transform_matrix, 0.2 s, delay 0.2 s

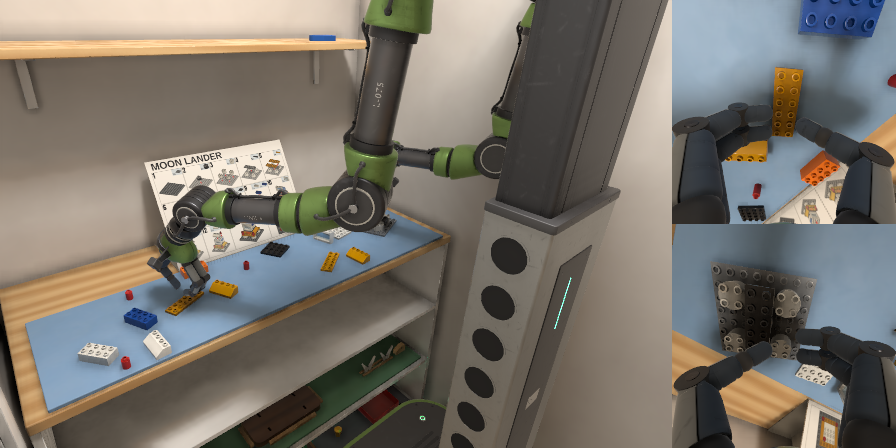R 478 -155 67, 1 -3 -100, -64 77 -3, 23, tips 0 -20 130, 12 20 131, -12 19 131. L 453 461 45, 0 0 -100, 90 43 0, 22, tips 0 20 130, 12 -19 130, -12 -19 130. Base. Camera -391 725 626, 68 -58 -44, -64 -77 3
right matrix: -0.772 -0.635 0.010 0.478 -0.635 0.772 -0.029 -0.155 0.010 -0.029 -1.000 0.067; gripper: 0.023; thumb: 0.000 -0.020 0.130; index: 0.012 0.020 0.131; middle: -0.012 0.019 0.131
left matrix: -0.431 0.903 0.002 0.453 0.903 0.431 0.005 0.461 0.004 0.004 -1.000 0.045; gripper: 0.022; thumb: 0.000 0.020 0.130; index: 0.012 -0.019 0.130; middle: -0.012 -0.019 0.130
base: 0.000 0.000 0.000

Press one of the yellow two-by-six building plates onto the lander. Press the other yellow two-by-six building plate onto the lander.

right matrix: -0.191 -0.982 0.011 0.438 -0.982 0.191 -0.004 -0.052 0.002 -0.011 -1.000 0.068; middle: -0.012 0.020 0.130
left matrix: -0.431 0.903 0.002 0.453 0.903 0.431 0.005 0.461 0.003 0.004 -1.000 0.045; middle: -0.012 -0.019 0.131
